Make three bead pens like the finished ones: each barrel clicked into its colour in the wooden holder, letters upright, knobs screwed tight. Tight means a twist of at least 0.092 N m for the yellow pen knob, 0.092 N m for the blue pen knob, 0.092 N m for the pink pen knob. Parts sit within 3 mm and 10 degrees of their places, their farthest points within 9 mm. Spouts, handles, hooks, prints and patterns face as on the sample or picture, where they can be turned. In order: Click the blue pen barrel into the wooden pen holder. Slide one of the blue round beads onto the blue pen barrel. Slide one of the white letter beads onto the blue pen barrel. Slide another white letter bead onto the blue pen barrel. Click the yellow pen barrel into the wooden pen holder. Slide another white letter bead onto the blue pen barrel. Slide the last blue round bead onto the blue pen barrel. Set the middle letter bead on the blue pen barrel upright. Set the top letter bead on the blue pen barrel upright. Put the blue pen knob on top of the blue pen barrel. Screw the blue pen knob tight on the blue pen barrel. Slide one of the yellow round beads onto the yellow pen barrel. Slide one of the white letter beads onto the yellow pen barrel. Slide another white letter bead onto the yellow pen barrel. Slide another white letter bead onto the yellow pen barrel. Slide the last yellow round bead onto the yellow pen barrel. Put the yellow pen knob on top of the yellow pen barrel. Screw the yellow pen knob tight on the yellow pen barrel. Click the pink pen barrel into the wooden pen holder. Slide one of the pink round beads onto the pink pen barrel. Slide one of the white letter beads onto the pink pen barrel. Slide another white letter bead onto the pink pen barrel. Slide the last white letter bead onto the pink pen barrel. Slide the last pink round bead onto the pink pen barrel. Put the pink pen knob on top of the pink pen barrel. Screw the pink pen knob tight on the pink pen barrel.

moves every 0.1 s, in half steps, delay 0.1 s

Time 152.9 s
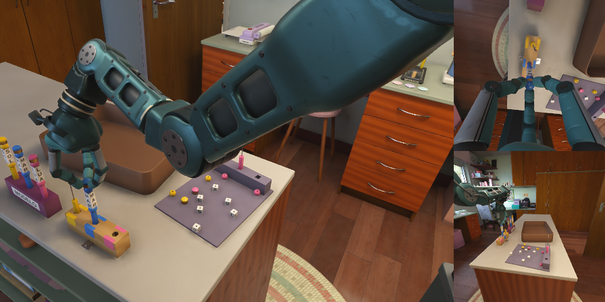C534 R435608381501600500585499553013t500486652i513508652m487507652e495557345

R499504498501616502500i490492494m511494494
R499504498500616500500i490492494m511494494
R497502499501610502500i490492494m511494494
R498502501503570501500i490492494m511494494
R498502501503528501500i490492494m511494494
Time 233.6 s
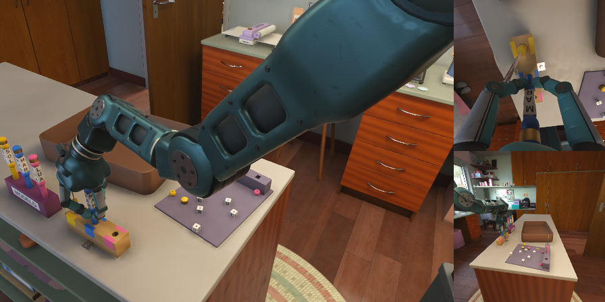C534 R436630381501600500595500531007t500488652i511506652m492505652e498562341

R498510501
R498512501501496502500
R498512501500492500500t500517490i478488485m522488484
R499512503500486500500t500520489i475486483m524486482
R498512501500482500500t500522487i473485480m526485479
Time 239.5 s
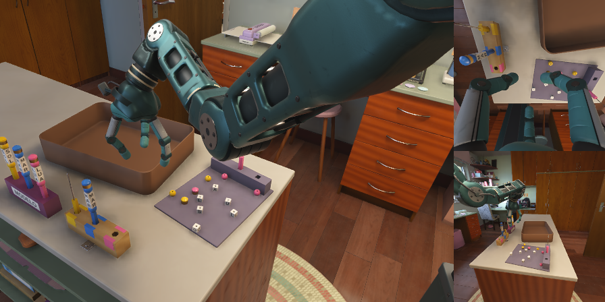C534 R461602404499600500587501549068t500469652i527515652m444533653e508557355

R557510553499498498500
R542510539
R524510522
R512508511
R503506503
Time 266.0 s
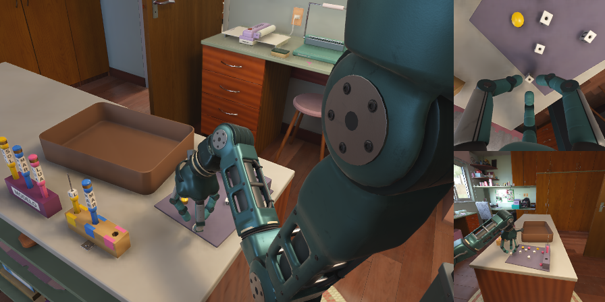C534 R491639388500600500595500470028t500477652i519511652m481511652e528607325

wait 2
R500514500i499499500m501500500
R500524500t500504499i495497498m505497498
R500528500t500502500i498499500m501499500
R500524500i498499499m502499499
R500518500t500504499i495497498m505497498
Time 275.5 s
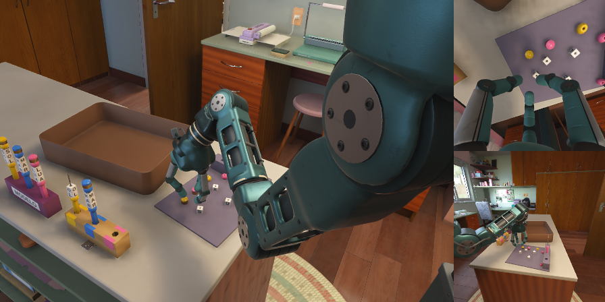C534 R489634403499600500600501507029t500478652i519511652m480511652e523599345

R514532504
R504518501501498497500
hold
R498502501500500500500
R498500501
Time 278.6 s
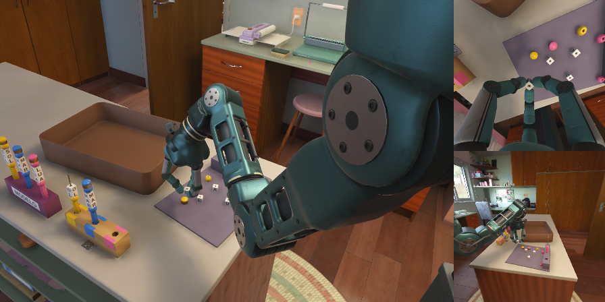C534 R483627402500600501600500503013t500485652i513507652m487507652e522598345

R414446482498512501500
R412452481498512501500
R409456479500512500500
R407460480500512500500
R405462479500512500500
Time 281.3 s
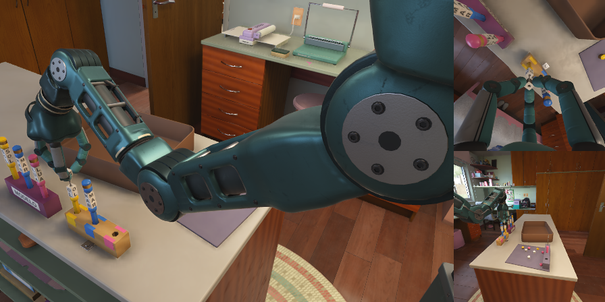C534 R423609389500600500598500479013t500485652i513507652m487507652e486580346

hold
R500504500
R500514500
R500526500
R500532500
R499530498
R499522498
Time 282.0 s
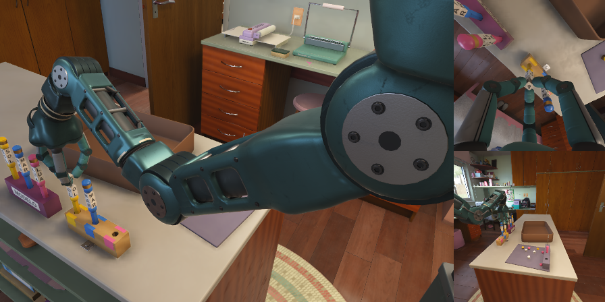C534 R423613389500600500598500479013t500485652i513507652m487507652e487581345

R500514500
R500508500
hold
hold
Rt500502499i497499499m503498499
Rt500499500i499500500m501500500
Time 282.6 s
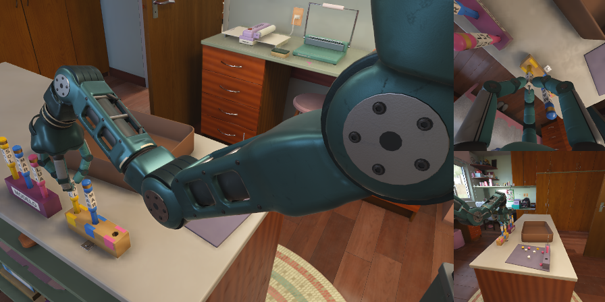C534 R423615389500600500598500479014t500485652i513508652m487508652e487582345

Ri501500500m499500500
Rt500498500i502501500m498501500
Rt500498500i502501500m498501500
Rt500497500i503502500m497501500
Rt500495500i504502500m495503500
Ri504502500
hold
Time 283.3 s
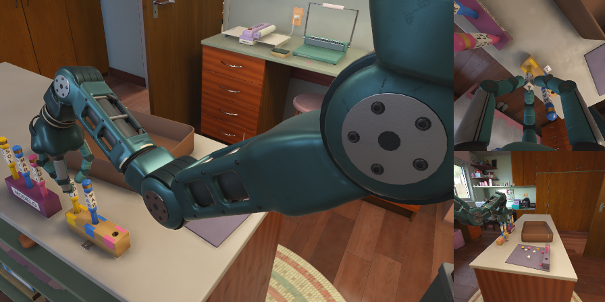C534 R423616389500600500598500479024t500479652i517510652m482510652e487582345

hold
hold
hold
R500488500
R500466500
R511448507500504500500
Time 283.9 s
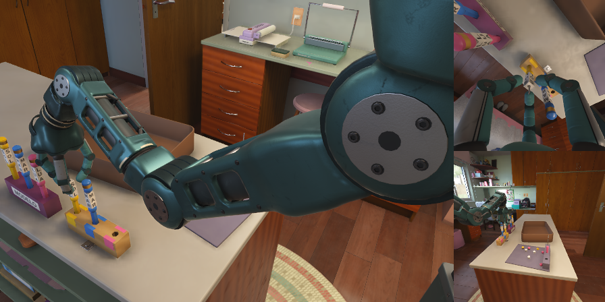C534 R423614389500600500598500479028t500478652i519511652m480511652e487581346

R527442518500510500500
R551458534500518500500
R575480549500526500500
R590504557499530498500
R593518560499532498500
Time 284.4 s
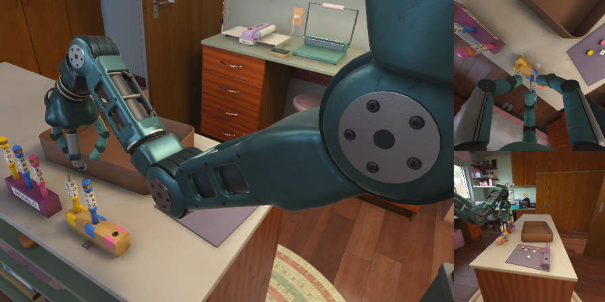C534 R433603395499600500594501467028t500478652i519511652m480511652e490581349

R591530560500532500500
R589536559500532500500
R588540557499532498500
R588544557501532497500
R588550555502530499500
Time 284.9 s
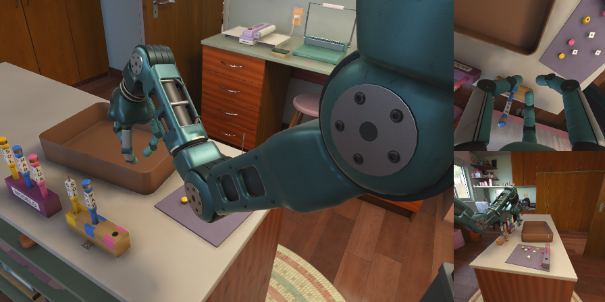C534 R457610411500600500581500441028t500478652i519511652m480511652e503587353

R586550556500530500500
R583552555500530500500
R581556555502530499500
R580560552502528499500
R578564550502528499500
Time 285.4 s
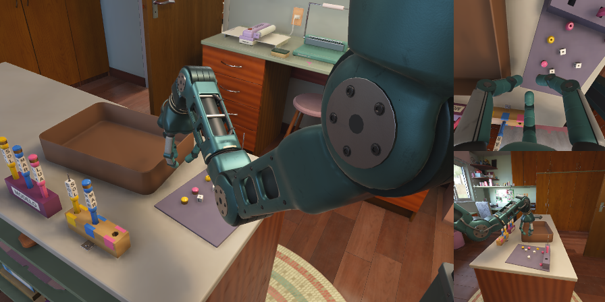C534 R482625426500600500559500419028t500478652i519511652m480511652e516591355

R569562545502524499500
R551556534500518500500
R532544521500512500500
R516528511502506499500
R506516504
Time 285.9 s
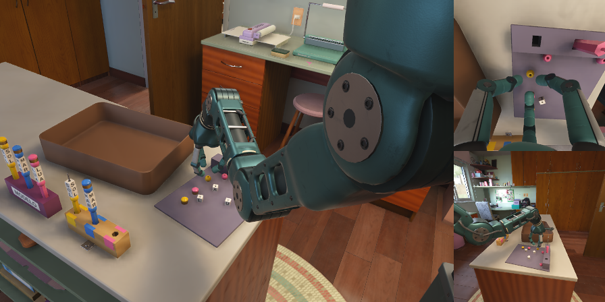C534 R496639435499600499544500410028t500478652i519511652m480511652e521590356

hold
hold
hold
hold
hold
R499514498m501499500
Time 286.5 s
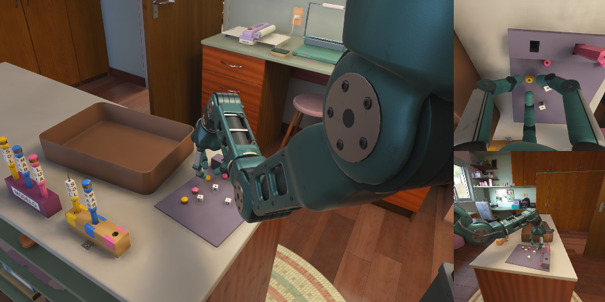C534 R496640436500600500544500410028t500478652i519511652m480511652e521591356

R499524498t500503499i496497498m505497498
R499528498t500501500i499500500m502499500
R498524501t500501500i499499500m502499499
R498518501t500504499i496497499m505497498
R500512500t500499500i501500500m500500501
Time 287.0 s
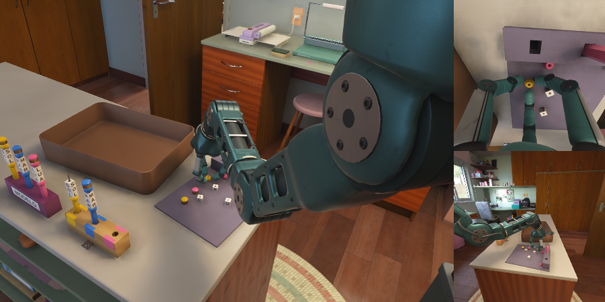C534 R496645435500600500544500410022t500480652i517510651m484509651e521591356

Rt500502499i497498499m503498499
Rt500499501i502501501m497502501
Rt500501500i498499500m502499499
Rt500503499i496498498m504498498
Rt500501501i500500501m500500501
Rt500502501i499499502m501500502
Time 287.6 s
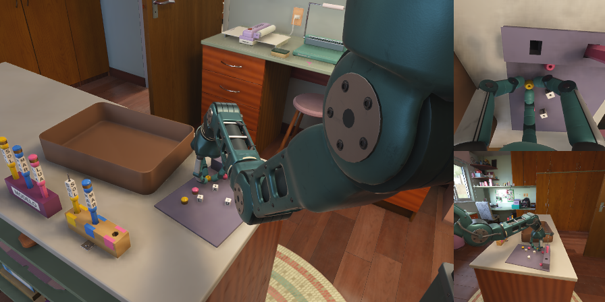C534 R496646435500600500544500410016t500482651i514508650m487508650e521591356

Rt500502501
Rt500504501i497498501m503498501
Rt500504500i495497500m504497500
Rt500500499m503499500
Rt500503498i495497497m504498497
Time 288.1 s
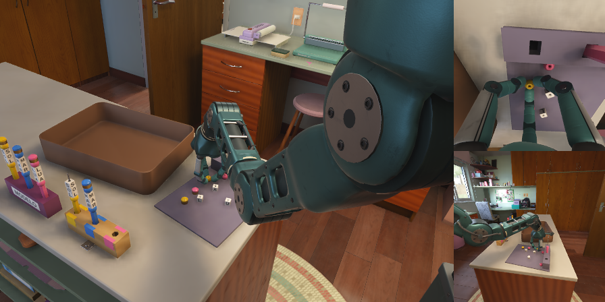C534 R496645435500600500544500410014t500484653i514508654m487507653e521591356

R498506501t500507497i492495495m508495495
R498502501
R497480499t500506498
R492456496500496500500
R474432485500486500500
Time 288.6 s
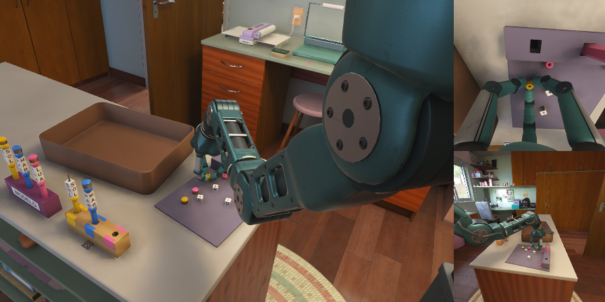C534 R495641435500600500545500411013t500485652i513507653m488507652e521591356

R455422473500476500500
R439426461500470500500
R431438455499464498500
R426450453497462499500
R426458455498462501500
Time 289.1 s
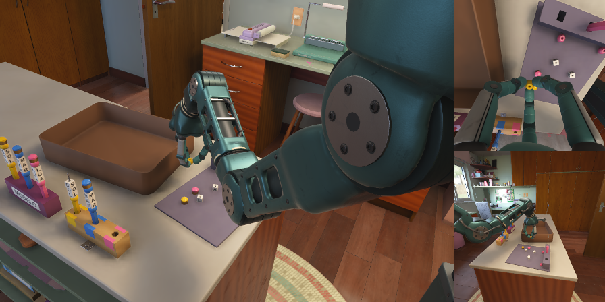C534 R482624426500600501566500425013t500485652i513507653m488507652e516590355

R428464454498462501500
R427466452498462501500
R427470452498462501500
R428472454500462500500
R428476454500462500500
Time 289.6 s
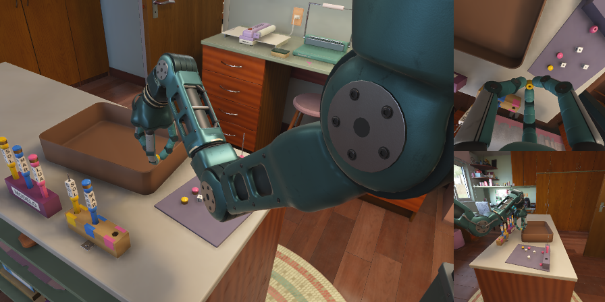C534 R461614413500600500589500455013t500485652i513507653m488507652e506587354

R426476453498462501500
R427478452498464501500
R428478454500464500500
R428480454500462500500
R428482454498462501500
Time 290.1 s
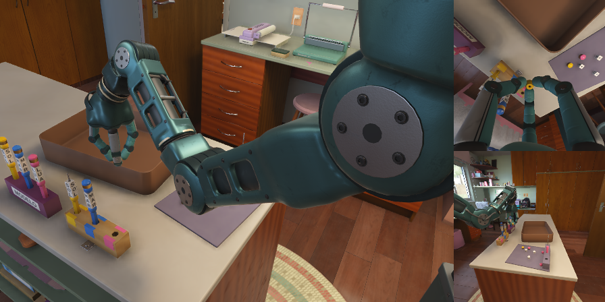C534 R441607401501600500599499488013t500485652i513507653m488507652e495581353

R428482454499462503500
R430484454501464502500
R441488461500470500500
R454492469500476500500
R471494482498484501500
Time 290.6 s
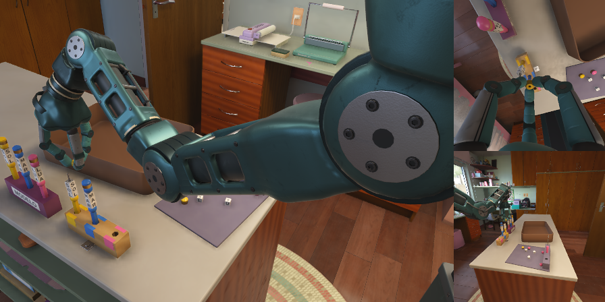C534 R425603390501600500598499517013t500485652i513507653m488507652e485574352

R485498492498492501500
R495500497
R497502499501500502500
hold
R500502500
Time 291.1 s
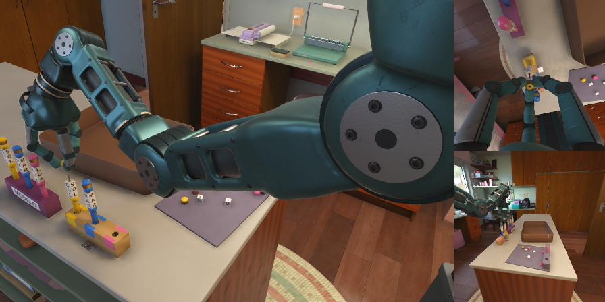C534 R422603389500600500598500521013t500485652i513507653m488507652e484573352

hold
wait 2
R502514499
R501526497
R501528497
R500522500
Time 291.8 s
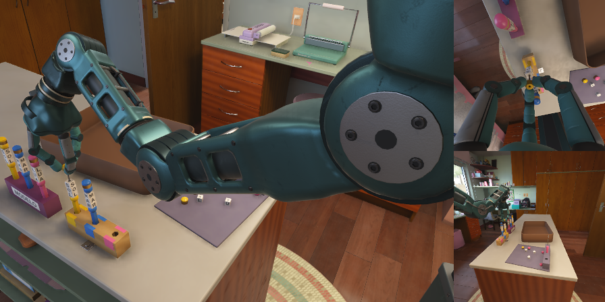C534 R423605389500600500598500521013t500485652i513507653m488507652e485574351

R500518500
R500516500
hold
hold
R500502500
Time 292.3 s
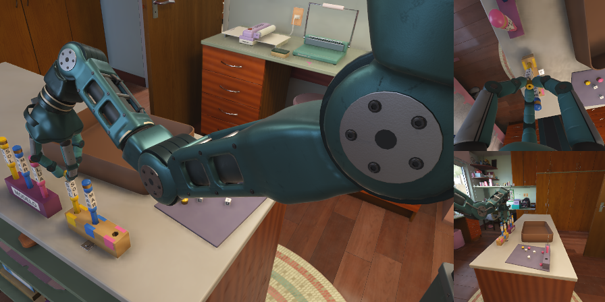C534 R423609389500600500598500521013t500485652i513507653m488507652e485576351

hold
R500504500m506496497
R500512500
R500520500
R500520500
R500514500
R500508500
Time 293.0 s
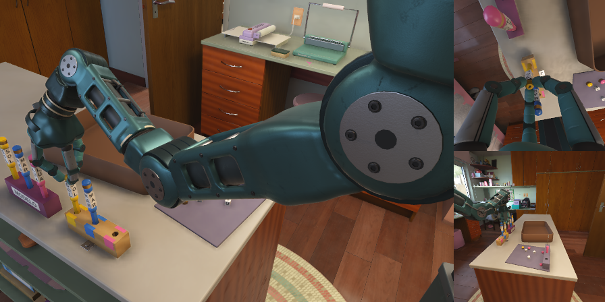C534 R423612389500600500598500521013t500485652i513507653m488507652e486577350

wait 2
Rt500503499i496498498m503498498
Rt500501500i499500500m501500500
Rt500499500i501500500m499500500
Rt500498500i501501500m499501500
Rt500497500i502501500m498501500
Rt500497500i503501500m497502500
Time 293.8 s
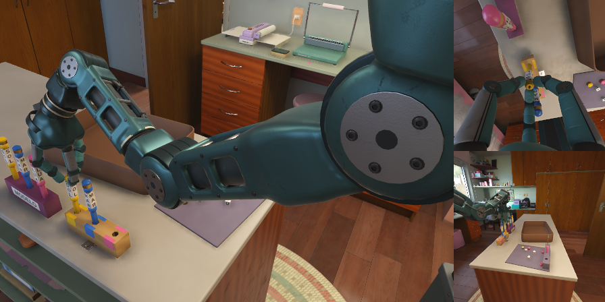C534 R423612389500600500598500521017t500483653i514508653m486508653e486577350

Rt500497500i504502500m496502500
hold
hold
hold
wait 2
R500490500
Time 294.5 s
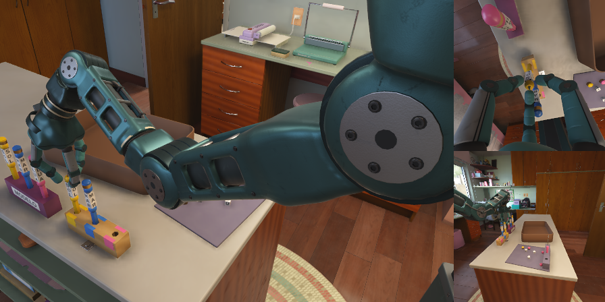C534 R423612389500600500598500521025t500480653i518511653m482510653e486577350

R499470498
R502458499
R507460502500498500500
R525476511
R549498520499496498500
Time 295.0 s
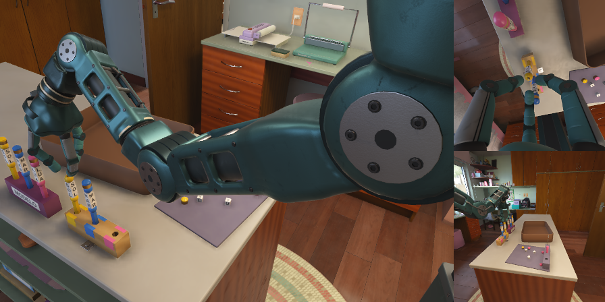C534 R425604390499600500598500522025t500480653i518511653m482510653e486575352

R573520529499494498500
R585532535500492500500
R592542537500492500500
R592548537500492500500
R592552535499492498500
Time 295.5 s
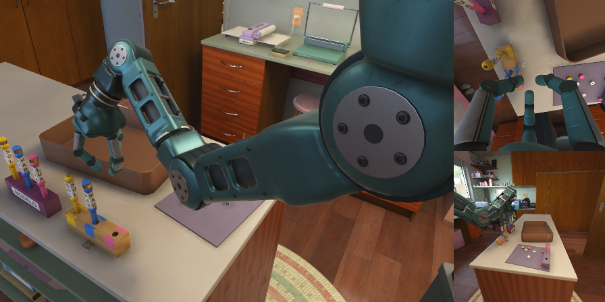C534 R444610397500600500596500527025t500480653i518511653m482510653e496581354

R589554534499492498500
R587556534499492498500
R585558535500492500500
R585560533500494500500
R582564532500494500500
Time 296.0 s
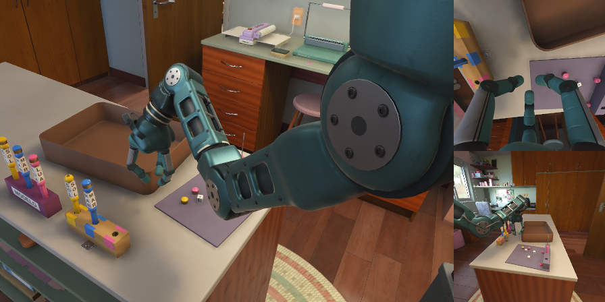C534 R470626407500600500594500534025t500480653i518511653m482510653e512589356

R568564528499494498500
R551558521
R532544513502498499500
R515528506502498499500
R503514501
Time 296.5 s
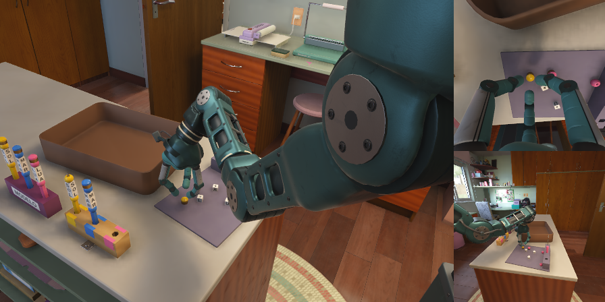C534 R482638412500600500593500537025t500480653i518511653m482510653e518590356

hold
hold
R500502500
hold
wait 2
R500514500
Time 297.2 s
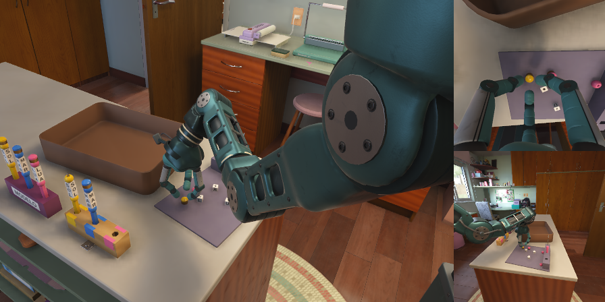C534 R482639412500600500593500538025t500480653i518511653m482510653e518590356

R500526500
R500528500
R501524502
R501518502
R500512500
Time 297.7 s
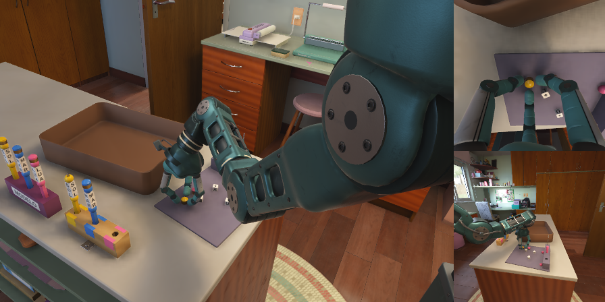C534 R482644412500600500593500538025t500480653i518511653m482510653e519590356

hold
hold
hold
Rt500506500i495497500m505497500
hold
Rt500506500i494497500m505497500
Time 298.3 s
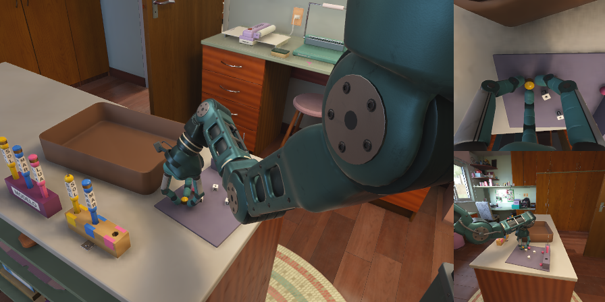C534 R482645412500600500593500538017t500484653i515509653m485508653e519590356

Rt500506499i494497499m505497499
Rt500504498i495497497m504498498
Rt500506496i491495494m508495495
Rt500509495i487493493m512493493
hold
R500490500i489493494
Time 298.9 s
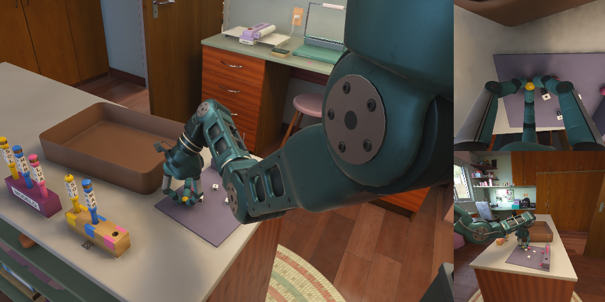C534 R482645412500600500593500538013t500486652i513508653m487508652e519590356

R497466499
R486440496500496500500
R467420488500490500500
R445414480500486500500
R429422471498482501500
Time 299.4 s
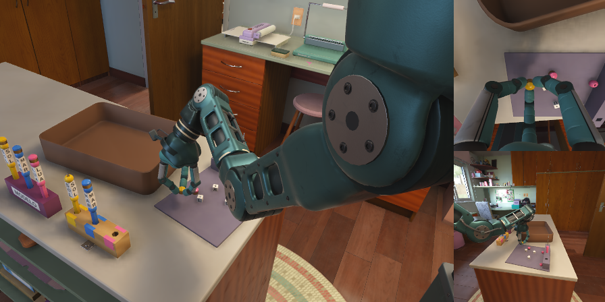C534 R479634411500600500591500541013t500486652i513508653m487508652e517589357

R418432468498482501500
R411440466500484500500
R408446465500486500500
R408454463500484500500
R408458463498480501500
